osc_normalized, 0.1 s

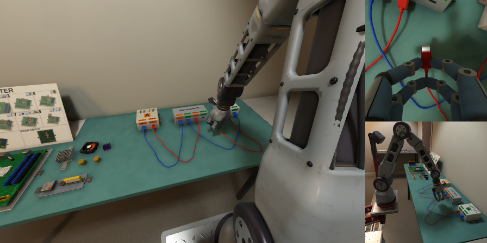R 763 -118 67, 23 -6 -97, 31 -94 13, 10, tips 18 -12 145, 18 14 146, -18 5 142, -18 -4 142. Base. Head -13 40. Camera 319 171 514, 75 -18 -64, -23 -97 0

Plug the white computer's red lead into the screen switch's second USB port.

[0.080, 0.029, -0.026, 0.040, 0.111, -0.137, 1.00, 0.000, 0.000, 0.000, 0.000, 0.000, 0.000, 0.000, 0.000, 0.000, 0.000, 0.000, 0.000, 0.000, 0.000, 0.000, 0.000, 0.000]
